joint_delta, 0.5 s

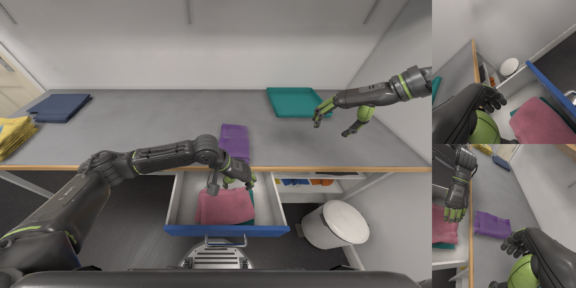R joints 80 80 -55 105 112 -81 -27, 411 -338 1071, 0 1 -100, 58 82 1, 57, tips 15 11 124, 21 83 125, 4 83 125, -12 83 122, -27 85 109. L joints 61 21 -77 113 67 -66 -4, 330 -79 858, 0 1 -100, 0 100 1, 63, tips 15 -8 125, 21 -85 125, 4 -85 125, -13 -86 122, -28 -88 109. Torso joints 388. Base. Head 0 49. Camera 100 -2 1354, 66 0 -75, 0 -100 0

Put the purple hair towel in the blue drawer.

R500500500499500500499501t500500500i500500500m500500500r500500500l500500500 L512548528541540491489501t500501500i500499500m500500500r500500500l500500500 B500500500 E500500
